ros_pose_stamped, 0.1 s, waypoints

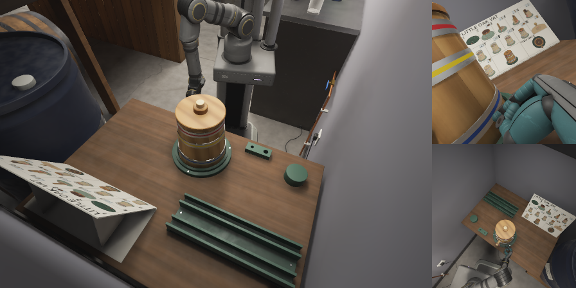R 437 -145 852, 76 57 -30, 60 -80 0, 0, tips 18 37 67, 14 40 104, 5 37 62. Base. Camera 1113 24 1557, -62 -7 -78, -13 99 2
pose: {position: {x: 0.4371, y: -0.1452, z: 0.8523}, orientation: {x: -0.764, y: -0.255, z: -0.562, w: 0.188}}
gripper: {position: 0.0000}
thumb: {thumb_x: 0.0177, thumb_y: 0.0368, thumb_z: 0.0675}
index: {index_x: 0.0145, index_y: 0.0400, index_z: 0.1042}
middle: {middle_x: 0.0052, middle_y: 0.0367, middle_z: 0.0624}
base: {forward: 0.0000, left: 0.0000, turn_left: 0.000}

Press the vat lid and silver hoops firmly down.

pose: {position: {x: 0.4306, y: -0.1233, z: 0.8460}, orientation: {x: -0.780, y: -0.211, z: -0.568, w: 0.156}}
thumb: {thumb_x: 0.0177, thumb_y: 0.0369, thumb_z: 0.0671}
index: {index_x: 0.0150, index_y: 0.0394, index_z: 0.1050}
middle: {middle_x: 0.0047, middle_y: 0.0364, middle_z: 0.0626}
base: {forward: -0.0003, left: -0.0004, turn_left: 0.001}
